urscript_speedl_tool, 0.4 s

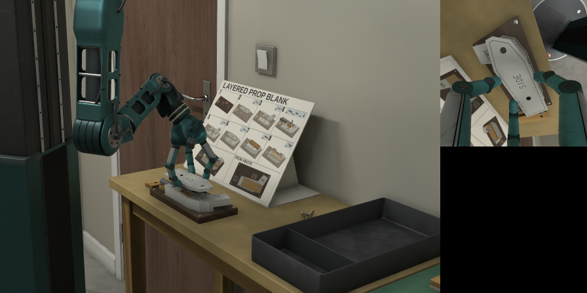R -65 520 1553, 12 99 7, -92 8 37, 60, tips 0 -34 151, 42 24 153, -29 17 152. Base. Camera 607, 0 27 96, 100 -1 0

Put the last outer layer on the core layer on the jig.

speedl(in_tool([0.000, 0.000, 0.006, -0.05, 0.09, 0.00]), a=5)
rq_move(176)
set_thumb([0.000, 0.000, 0.000])
set_index([0.000, 0.000, 0.000])
set_middle([0.000, 0.000, 0.000])
set_base([0.000, 0.000, 0.000])
